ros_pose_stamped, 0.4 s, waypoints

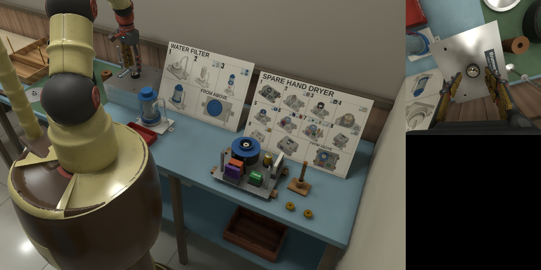R 573 506 168, 1 0 -100, 5 100 0, 62. Base. Camera -236 -665 969, 55 50 -67, 66 -75 -2
pose: {position: {x: 0.5729, y: 0.5059, z: 0.1682}, orientation: {x: 0.026, y: 1.000, z: 0.000, w: 0.003}}
gripper: {position: 0.0617}
base: {forward: 0.0000, left: 0.0000, turn_left: 0.000}

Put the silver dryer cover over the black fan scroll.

pose: {position: {x: 0.5712, y: 0.5041, z: 0.1332}, orientation: {x: 0.024, y: 1.000, z: -0.001, w: 0.004}}
base: {forward: 0.0000, left: 0.0002, turn_left: 0.000}
